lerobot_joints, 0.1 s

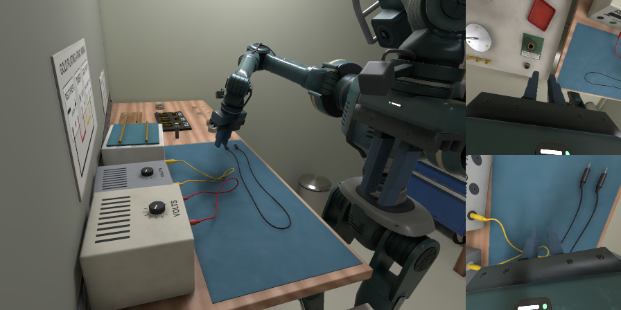R joints 114 56 -116 120 -96 89 -52, 417 -289 90, 13 -27 -95, -92 -40 -1, 20. L joints 138 63 -112 101 -69 103 -143, 417 339 275, 9 0 -100, 0 -100 0, 20. Torso joints 488. Base. Camera 702 568 453, -33 -85 -41, -94 34 5
{"right_j1.pos": 113.9, "right_j2.pos": 56.2, "right_j3.pos": -115.7, "right_j4.pos": 119.9, "right_j5.pos": -95.6, "right_j6.pos": 89.1, "right_j7.pos": -52.0, "right_grip.pos": 18, "left_j1.pos": 137.5, "left_j2.pos": 63.3, "left_j3.pos": -111.6, "left_j4.pos": 101.0, "left_j5.pos": -68.9, "left_j6.pos": 102.7, "left_j7.pos": -143.2, "left_grip.pos": 18, "t1.pos": 488.0, "forward.pos": 0.0, "left.pos": 0.0, "turn_left.pos": 0.0}

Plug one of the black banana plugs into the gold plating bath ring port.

{"right_j1.pos": 116.3, "right_j2.pos": 65.3, "right_j3.pos": -118.0, "right_j4.pos": 122.4, "right_j5.pos": -96.7, "right_j6.pos": 92.0, "right_j7.pos": -49.7, "right_grip.pos": 18, "left_j1.pos": 137.5, "left_j2.pos": 63.3, "left_j3.pos": -111.6, "left_j4.pos": 101.0, "left_j5.pos": -68.9, "left_j6.pos": 102.8, "left_j7.pos": -143.2, "left_grip.pos": 18, "t1.pos": 487.3, "forward.pos": 0.2, "left.pos": 0.1, "turn_left.pos": 0.0}
